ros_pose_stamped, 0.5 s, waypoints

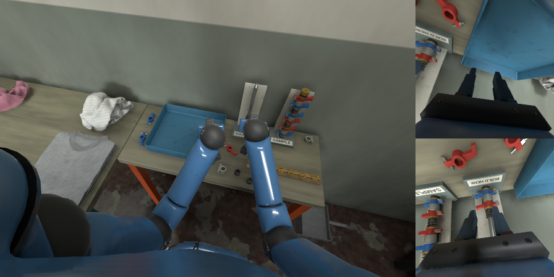R 645 -34 117, 71 3 -70, -4 100 0, 36. L 585 127 118, 68 20 -71, -29 96 -1, 39. Base. Camera 100 18 756, 56 13 -82, 23 -97 0
right_pose: {position: {x: 0.6448, y: -0.0341, z: 0.1171}, orientation: {x: -0.020, y: 0.923, z: 0.007, w: 0.384}}
right_gripper: {position: 0.0362}
left_pose: {position: {x: 0.5846, y: 0.1268, z: 0.1181}, orientation: {x: -0.137, y: 0.913, z: 0.054, w: 0.380}}
left_gripper: {position: 0.0394}
base: {forward: 0.0000, left: 0.0000, turn_left: 0.000}

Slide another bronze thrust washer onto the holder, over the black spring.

right_pose: {position: {x: 0.5911, y: -0.1946, z: 0.1056}, orientation: {x: -0.265, y: 0.886, z: 0.109, w: 0.364}}
right_gripper: {position: 0.0392}
left_pose: {position: {x: 0.5843, y: 0.1261, z: 0.1186}, orientation: {x: -0.137, y: 0.913, z: 0.054, w: 0.380}}
